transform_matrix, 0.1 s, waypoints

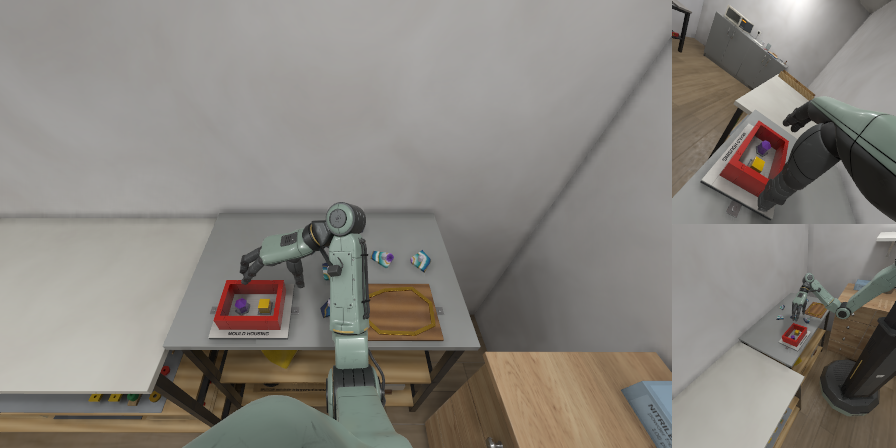R 177 500 162, -24 13 -96, -81 53 27, 115, tips 19 -13 147, 31 125 149, 8 125 150, -13 48 79. Base. Head 56 45. Camera 76 68 778, 40 59 -71, 83 -56 0
matrix: -0.542 -0.806 -0.238 0.177 -0.840 0.526 0.134 0.500 0.018 0.273 -0.962 0.162; gripper: 0.115; thumb: 0.019 -0.013 0.147; index: 0.031 0.125 0.149; middle: 0.008 0.125 0.150; ring: -0.013 0.048 0.079
base: 0.000 0.000 0.000
head: 0.976 0.786

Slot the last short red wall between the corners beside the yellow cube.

done
